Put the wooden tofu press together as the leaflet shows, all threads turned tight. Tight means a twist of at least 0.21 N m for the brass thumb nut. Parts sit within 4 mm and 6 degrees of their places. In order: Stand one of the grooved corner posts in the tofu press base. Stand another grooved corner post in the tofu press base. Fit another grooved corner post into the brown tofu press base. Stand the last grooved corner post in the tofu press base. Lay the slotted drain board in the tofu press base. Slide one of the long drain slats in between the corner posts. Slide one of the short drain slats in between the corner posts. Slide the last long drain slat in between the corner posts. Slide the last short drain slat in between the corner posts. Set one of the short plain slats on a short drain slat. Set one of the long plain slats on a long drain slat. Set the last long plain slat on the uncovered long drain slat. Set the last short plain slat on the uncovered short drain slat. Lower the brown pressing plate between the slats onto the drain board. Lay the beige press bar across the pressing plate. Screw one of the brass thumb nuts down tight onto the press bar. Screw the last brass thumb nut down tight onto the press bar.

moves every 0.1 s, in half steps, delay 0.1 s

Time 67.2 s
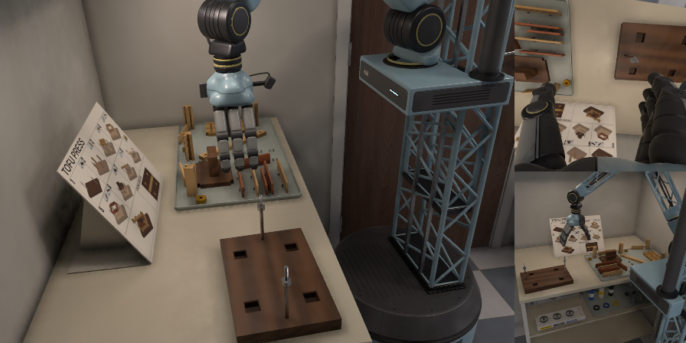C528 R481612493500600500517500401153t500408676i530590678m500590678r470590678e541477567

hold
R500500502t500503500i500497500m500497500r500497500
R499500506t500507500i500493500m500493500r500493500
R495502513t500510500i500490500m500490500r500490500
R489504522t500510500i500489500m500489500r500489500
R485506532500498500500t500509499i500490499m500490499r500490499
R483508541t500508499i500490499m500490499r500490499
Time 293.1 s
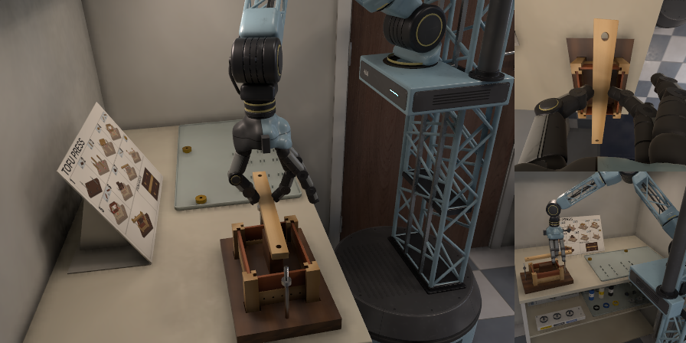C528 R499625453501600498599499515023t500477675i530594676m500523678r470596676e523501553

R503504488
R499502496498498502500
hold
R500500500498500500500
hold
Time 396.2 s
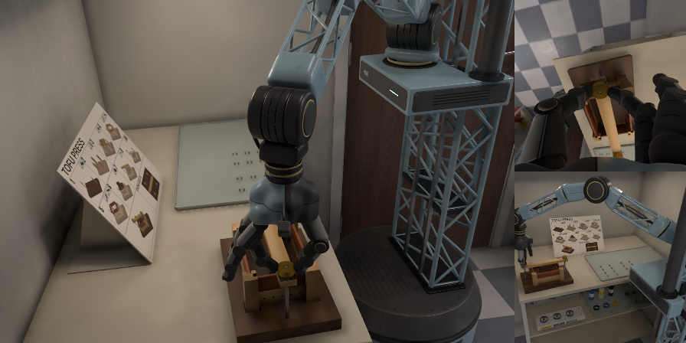C528 R506632411500600500402500519025t500475675i530598675m500522677r470598676e555517505

R500498502500538500500
R500498502500536500500r500497501
R500498502500536500500
R500498502500538500500
R500498502500538500500
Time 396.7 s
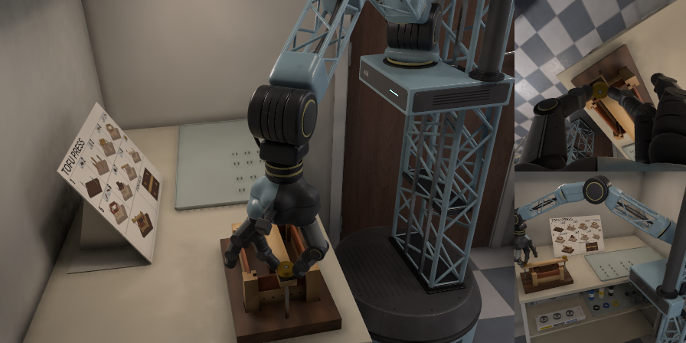C528 R506632411500600500414500551025t500475675i530595676m500522677r470595676e558517504

R500498502500538500500
R500498502500538500500e505498497
R500498502500538500500
R500498502500538500500
R500498502500540500500
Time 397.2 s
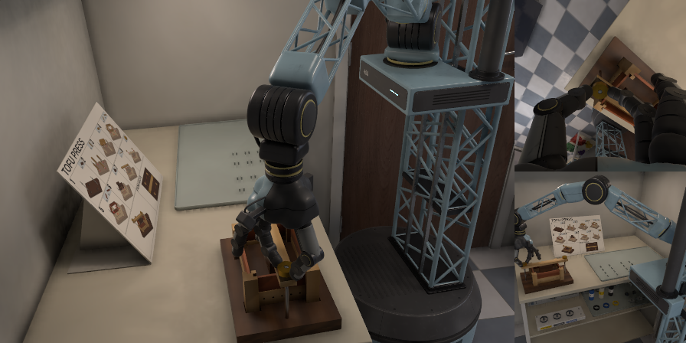C528 R506632411500600500436500577025t500475675i530595676m500522677r470595676e560517502

R500498502500540500500
R500498502500538500500
R500498500500538500500
R500498500500540500500
R498500500500540502500
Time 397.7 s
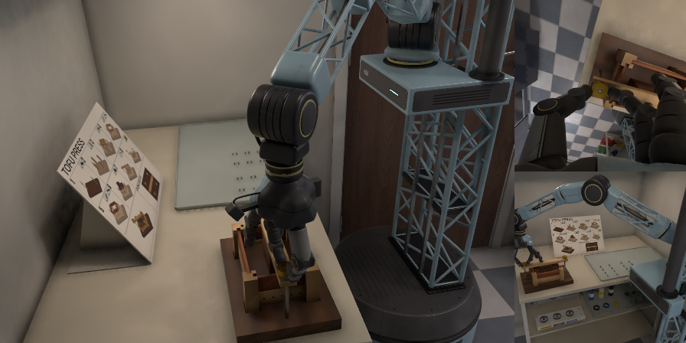C528 R507632411501600500467500594025t500474675i530595676m500522677r470595676e563517501

R496500499500532502500
R496500501500518500500
R498500502
hold
hold
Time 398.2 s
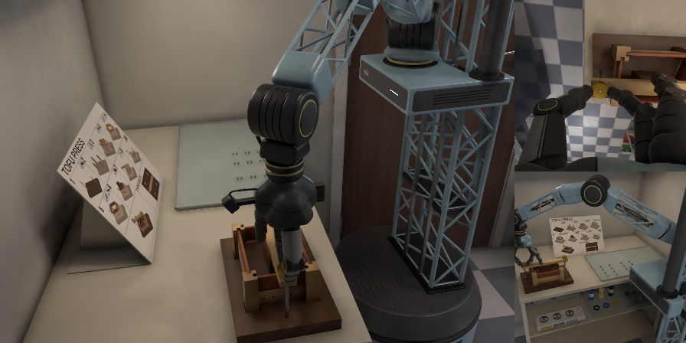C528 R506632411500600500485501599024t500475675i530595676m500522677r470595676e564517500

R498500502502512500500
R498500502502526500500
R500500500500532500500
R500500500500532500500
R500500500500532500500
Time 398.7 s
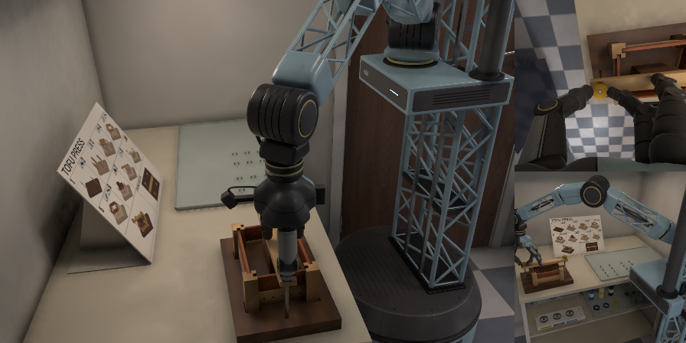C528 R506632411500600500505500600023t500476675i530595676m500522677r470595676e565517499

R502502500500530500500
R502502500500520500500
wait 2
R500502500t500513496m500479492
Rt500504499m500493498
R500500500t500499500m500501500
hold
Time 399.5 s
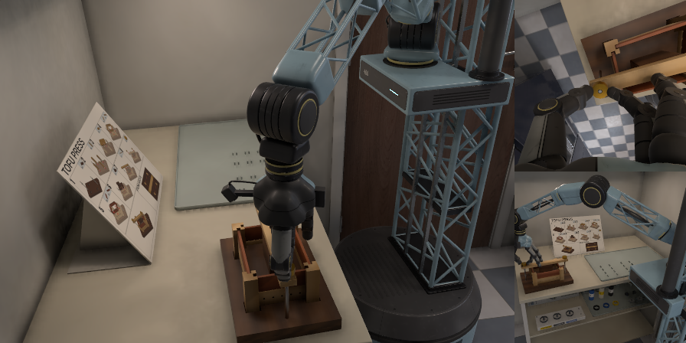C528 R506632411500600499519501598024t500475675i530595676m500523678r470595676e567517499

R502490500t500499500
R502480502t500499500m500500499
R505472507t500497500m500502500
R511472517t500493500i500511494m500507500r500511494
R523466538t500489501i500517491m500511501r500517491
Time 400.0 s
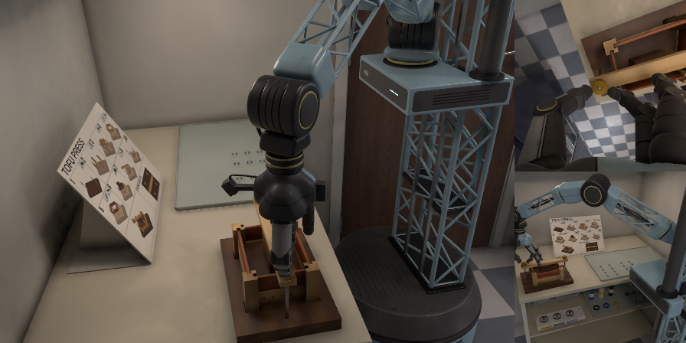C528 R507628412500600500519500598029t500473675i530595676m500525677r470595676e568513500

R534462559t500487501i500517491m500513501r500517491
R545460577t500486500i500516490m500513500r500516490
R550466591t500486500i500514489m500513500r500514489
R551470595t500486500i500511491m500512500r500511491
R551474595t500487500i500507494m500512500r500507494
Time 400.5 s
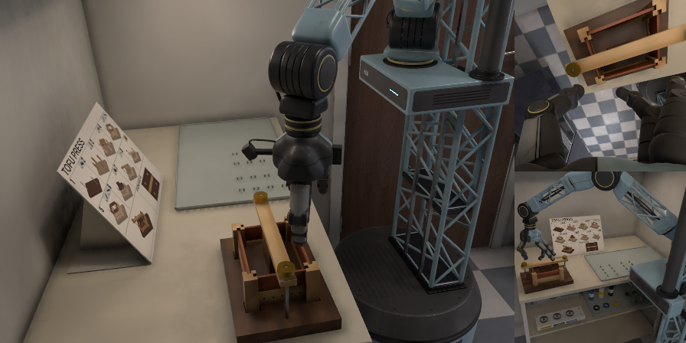C528 R517619430500600499519501598064t500456676i530619662m500543678r470619662e578490514

R546476582t500488500m500511500r500504497
R535480565t500492500
R522488542i500501499
R511498523t500498500e501488515
R504504509
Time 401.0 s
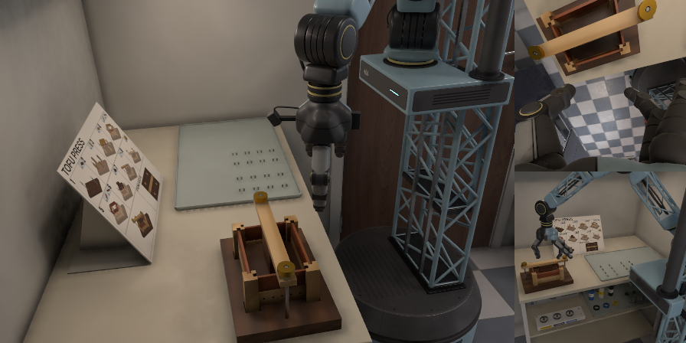C528 R527614447500600499519501598089t500443676i530624657m500555678r470625657e583478524

R500504502
R500502500
hold
hold
hold
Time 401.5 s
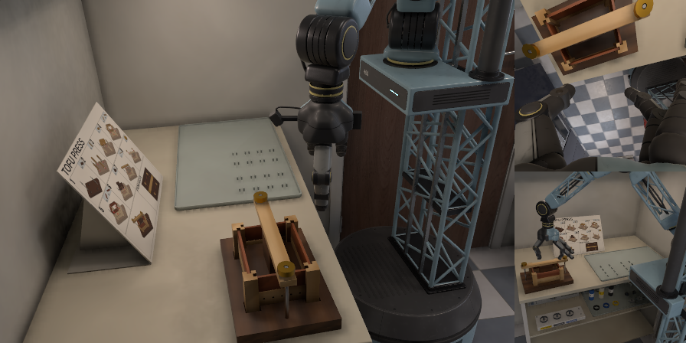C528 R527615447500600500519500598090t500443676i530625657m500555678r470625657e583478524

hold
hold
hold
hold
hold
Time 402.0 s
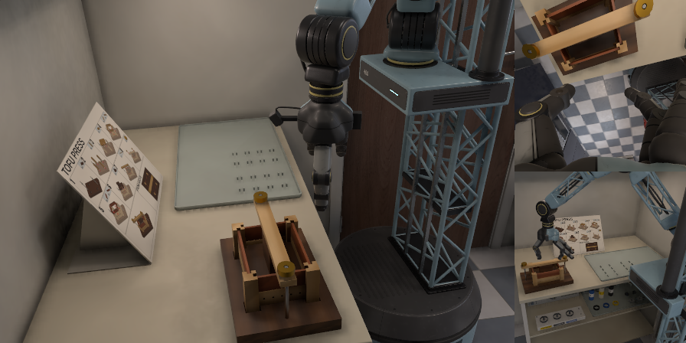C528 R527615447500600500519500598090t500443676i530625657m500555678r470625657e583478524

hold
hold
hold
hold
hold
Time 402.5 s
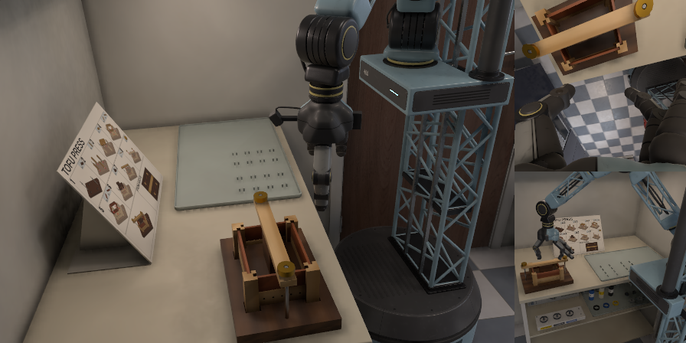C528 R527615447500600500519500598090t500443676i530625657m500555678r470625657e583478524

done
